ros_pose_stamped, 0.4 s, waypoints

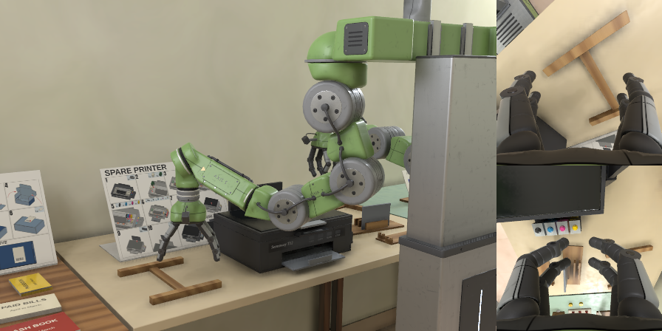R 588 -230 220, 2 1 -100, 100 -5 2, 29, tips 19 -22 146, 18 23 146, -18 23 146, -18 -22 147. L 423 384 92, 0 0 -100, 56 83 0, 126, tips 19 74 147, 18 -74 146, -18 -74 147, -18 74 147. Base. Camera -786 1013 567, 82 -55 -17, -56 -83 0
right_pose: {position: {x: 0.5875, y: -0.2297, z: 0.2197}, orientation: {x: 0.725, y: 0.689, z: 0.008, w: 0.003}}
right_gripper: {position: 0.0290}
right_thumb: {thumb_x: 0.0186, thumb_y: -0.0225, thumb_z: 0.1461}
right_index: {index_x: 0.0184, index_y: 0.0225, index_z: 0.1463}
right_middle: {middle_x: -0.0184, middle_y: 0.0226, middle_z: 0.1461}
right_ring: {ring_x: -0.0184, ring_y: -0.0224, ring_z: 0.1466}
left_pose: {position: {x: 0.4230, y: 0.3840, z: 0.0924}, orientation: {x: -0.294, y: -0.956, z: 0.000, w: 0.000}}
left_gripper: {position: 0.1261}
left_thumb: {thumb_x: 0.0188, thumb_y: 0.0745, thumb_z: 0.1468}
left_index: {index_x: 0.0184, index_y: -0.0739, index_z: 0.1465}
left_middle: {middle_x: -0.0184, middle_y: -0.0736, middle_z: 0.1467}
left_ring: {ring_x: -0.0184, ring_y: 0.0740, ring_z: 0.1470}
base: {forward: 0.0000, left: 0.0000, turn_left: 0.000}

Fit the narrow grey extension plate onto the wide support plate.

right_pose: {position: {x: 0.5366, y: -0.3725, z: 0.2185}, orientation: {x: 0.744, y: 0.669, z: 0.005, w: 0.002}}
right_gripper: {position: 0.0291}
right_index: {index_x: 0.0184, index_y: 0.0231, index_z: 0.1462}
right_middle: {middle_x: -0.0184, middle_y: 0.0227, middle_z: 0.1461}
right_ring: {ring_x: -0.0184, ring_y: -0.0223, ring_z: 0.1466}
left_pose: {position: {x: 0.4230, y: 0.3837, z: 0.0925}, orientation: {x: -0.294, y: -0.956, z: 0.000, w: 0.001}}
left_gripper: {position: 0.1259}
left_thumb: {thumb_x: 0.0187, thumb_y: 0.0744, thumb_z: 0.1469}
left_index: {index_x: 0.0184, index_y: -0.0740, index_z: 0.1464}
left_middle: {middle_x: -0.0184, middle_y: -0.0737, middle_z: 0.1466}
left_ring: {ring_x: -0.0184, ring_y: 0.0744, ring_z: 0.1466}
base: {forward: 0.0001, left: -0.0001, turn_left: 0.000}
